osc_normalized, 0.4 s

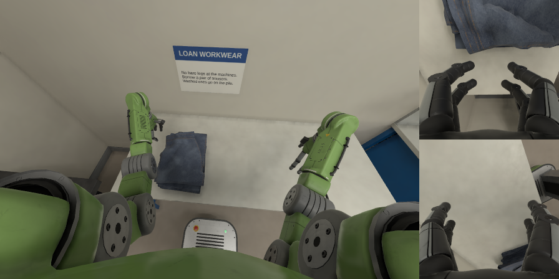R 456 -410 264, 0 0 -100, -86 51 0, 126, tips 19 -74 146, 18 74 146, -18 75 146, -18 -74 146. L 576 368 215, 4 0 -100, -99 9 -4, 56, tips 19 39 147, 18 -33 147, -18 -31 147, -18 32 147. Base. Camera 105 6 883, 56 5 -82, 9 -100 0

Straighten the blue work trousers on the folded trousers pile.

[0.000, -0.002, -0.001, 0.000, 0.000, 0.000, -1.00, 0.000, 0.000, 0.000, 0.000, 0.000, 0.000, 0.000, 0.000, 0.000, 0.000, 0.000, 0.000, 0.171, -0.191, -0.190, 0.001, -0.029, 0.069, 0.55, 0.000, -0.105, 0.000, 0.000, 0.047, 0.000, 0.000, 0.022, 0.000, 0.000, -0.031, 0.000, 0.000, 0.000, 0.000]
